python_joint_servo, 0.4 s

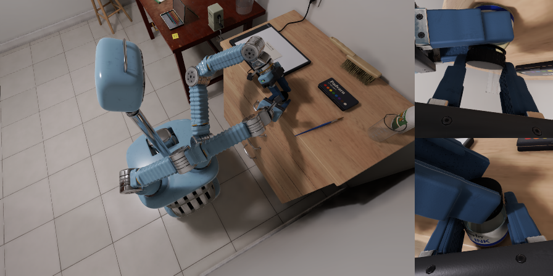R joints -71 74 34 25 6 41 139, 129 579 31, -33 90 -29, 94 35 0, 50. L joints -7 -54 -22 92 -35 77 -14, 129 576 73, 70 31 -64, -40 91 0, 43. Torso joints 236. Camera 458 109 745, -41 13 -90, 46 88 -8
right.servo_j([-1.235, 1.296, 0.590, 0.434, 0.098, 0.711, 2.434])
right.gripper.move(0.050)
left.servo_j([-0.120, -0.940, -0.387, 1.608, -0.610, 1.339, -0.250])
left.gripper.move(0.043)
torso.move(0.236)

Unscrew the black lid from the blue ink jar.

right.servo_j([-1.238, 1.293, 0.584, 0.442, 0.095, 0.706, 2.442])
right.gripper.move(0.040)
left.servo_j([0.141, -0.893, -0.293, 1.763, -0.721, 1.161, 0.112])
left.gripper.move(0.033)
